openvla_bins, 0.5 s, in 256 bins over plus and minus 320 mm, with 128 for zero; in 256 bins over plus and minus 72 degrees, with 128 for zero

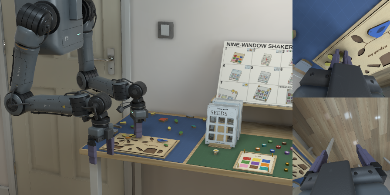R -168 222 1696, 1 96 26, -55 22 -81, 94. L -38 168 2043, 0 97 26, 30 25 -92, 15. Base. Camera 720, 0 -97 -26

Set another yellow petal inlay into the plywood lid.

128 128 128 128 128 128 255 128 130 128 128 128 128 82 128 128 128
